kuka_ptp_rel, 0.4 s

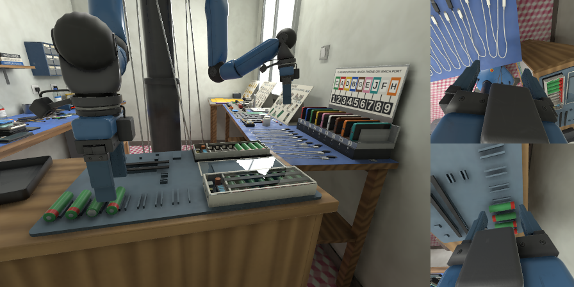R joints 9 22 71 0 -94 -81, 565 -296 920, 0 0 -100, 95 -32 0, 71. L joints 26 -6 123 0 -109 15, 379 360 1007, 13 6 -99, 65 -76 4, 94. Torso joints 816. Base. Camera 926 -296 1102, -81 48 -33, 51 86 1

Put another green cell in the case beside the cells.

R: PTP_REL {A1 -0.11, A2 0.17, A3 -3.30, A4 -0.02, A5 3.12, A6 -0.39}
L: PTP_REL {A1 0.07, A2 0.00, A3 -0.01, A4 0.03, A5 0.01, A6 -0.06}
